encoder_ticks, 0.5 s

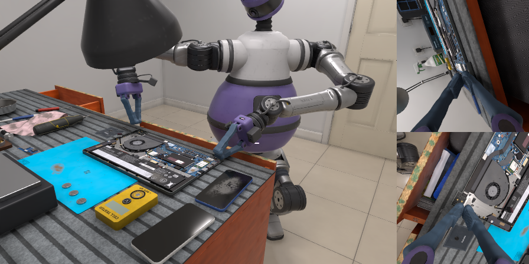R joints 80 117 -78 126 100 -71 127, 301 -505 807, 30 13 -94, 84 -50 20, 0. L joints 77 -5 -94 77 27 -29 147, 524 -267 784, 47 -79 -39, -20 33 -92, 0. Torso joints 40. Camera 1191 -418 1126, -92 13 -38, 13 99 1
2953,3381,1161,3478,3190,1240,3494,0,2921,1992,978,2924,2353,1724,3720,0,40

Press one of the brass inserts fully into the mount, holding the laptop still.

2937,3359,1144,3498,3159,1273,3535,0,2920,1990,974,2920,2355,1724,3719,0,40
